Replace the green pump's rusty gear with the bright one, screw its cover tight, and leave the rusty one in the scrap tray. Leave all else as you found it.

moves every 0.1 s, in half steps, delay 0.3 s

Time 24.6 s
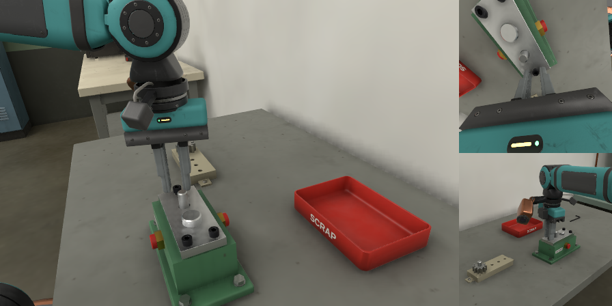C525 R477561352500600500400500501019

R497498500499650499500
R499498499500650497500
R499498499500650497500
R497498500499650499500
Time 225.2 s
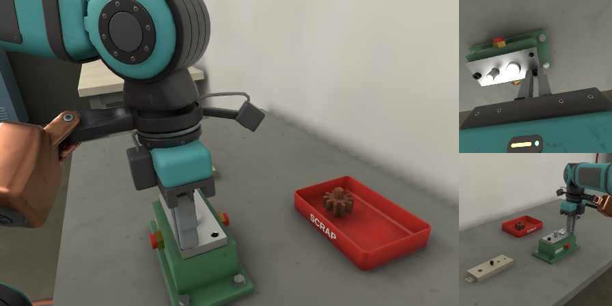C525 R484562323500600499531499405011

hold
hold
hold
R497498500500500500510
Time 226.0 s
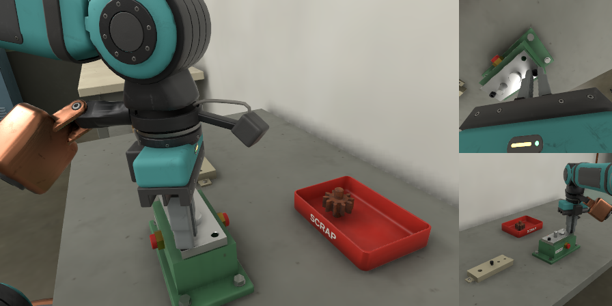C525 R484562323500600499495499400019

R499496501500452500500
R497496500500408500500
R497498500500372500500
R497498500500356500500
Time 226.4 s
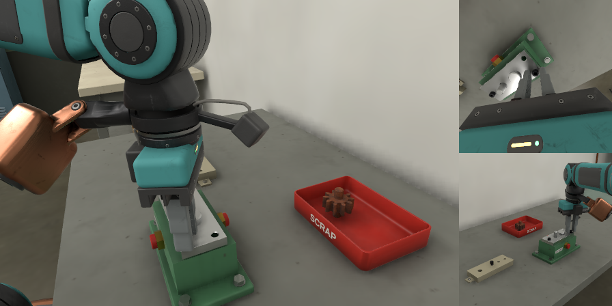C525 R484562323500600499498499400019

R497498500500348500500
R497498500500346500500
R497498500500346500500
R499498501500346500500
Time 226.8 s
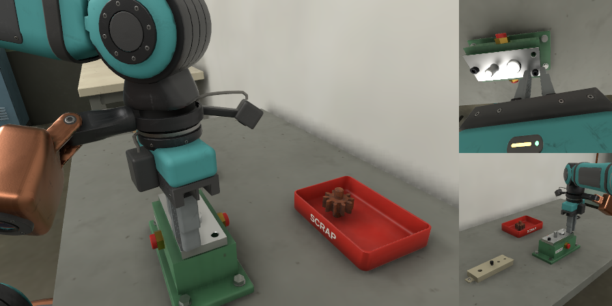C525 R484561323500600500558500419019

R499498501500346497500
R499498501500346497500
R497498500501346499500
R497496500500346500500
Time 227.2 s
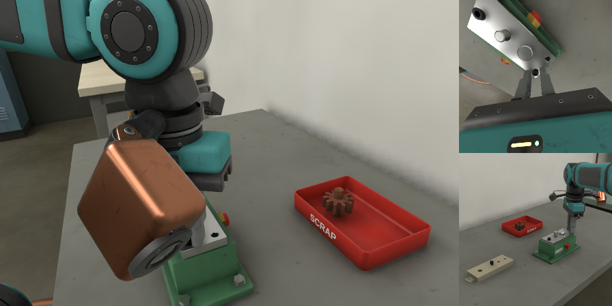C525 R484562323499600500599501488019

R497498500500344500500
R497498500501344499500
R497498500501344499500
R497496500501346499500
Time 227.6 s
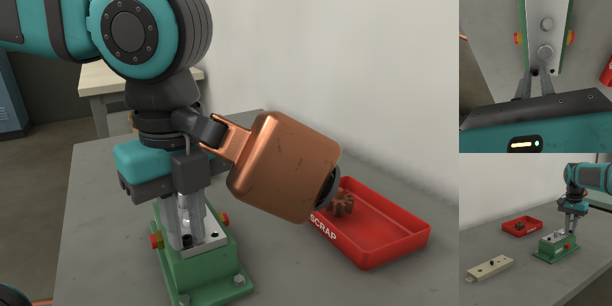C525 R485562323499600500576501565019

R497496500501346499500
R497498500501346499500
R497498500500346500500
R497498500500346500500
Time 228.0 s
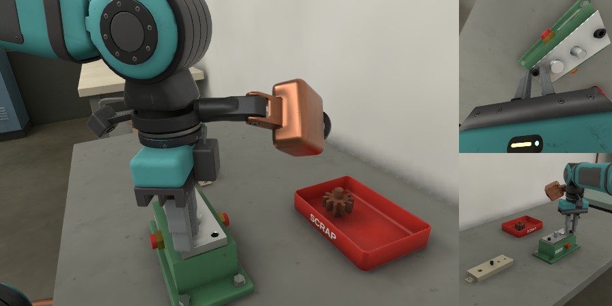C525 R484561323500600500502500600019

R497498500500346500500
R497498500501346501500
R499498501501346501500
R499498501501346501500
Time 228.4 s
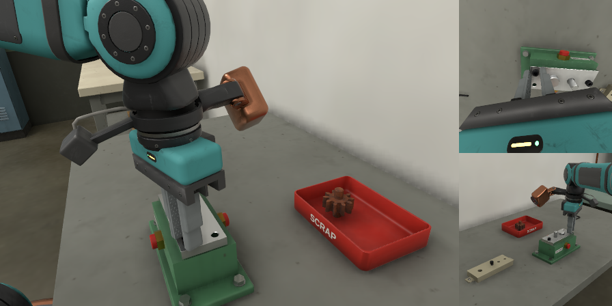C525 R484561323500600500428500569019

R499498501500344500500
R497498500500344500500
R497498500500344500500
R499498499499354501500
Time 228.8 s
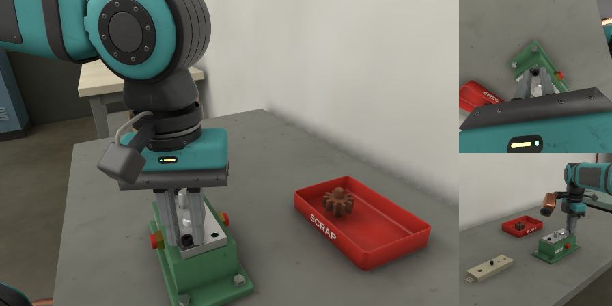C525 R484562323500600500400500493019

R499498499499392501500
hold
R497496500500472500500
R497496500500490500481
